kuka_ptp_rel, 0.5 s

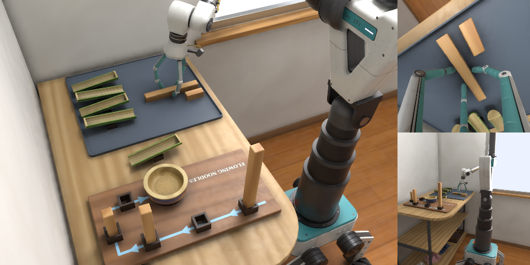R joints 49 93 -74 130 65 -61 14, 413 -451 802, 17 0 -99, 86 50 15, 48, tips 0 -31 199, 26 15 199, -26 16 199. Torso joints 338. Base. Camera 774 626 1726, -28 -64 -71, -92 40 0

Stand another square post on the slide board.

GRIP(17.6)
SET_thumb({thumb_x 0.0, thumb_y 12.5, thumb_z -2.0})
SET_index({index_x -15.1, index_y -10.0, index_z -3.1})
SET_middle({middle_x 13.7, middle_y -8.3, middle_z -2.4})
